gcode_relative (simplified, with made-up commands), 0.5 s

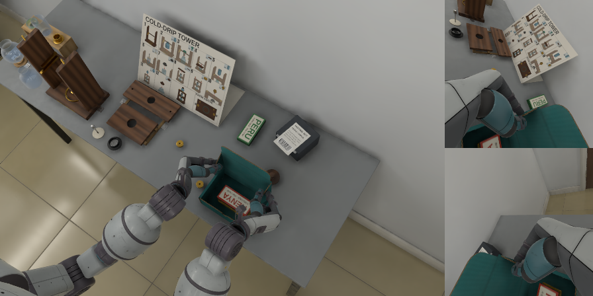R 662 -205 181, 79 38 -49, 18 -89 -41, 0, tips 21 45 154, 24 68 156, 9 55 79. L 688 -9 179, 66 -56 -49, -39 -82 41, 0, tips 22 -43 153, 25 -66 156, 9 -55 79. Base. Camera 290 -377 1461, 33 26 -91, 46 -88 -9

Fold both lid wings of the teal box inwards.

T1 G91 G1 X-16.2 Y2.5 Z-9.1 A2.1 B-2.9 C0.4 S0.0
T2 G91 G1 X-17.0 Y2.1 Z-9.3 A-2.4 B-2.6 C-0.3 S0.0
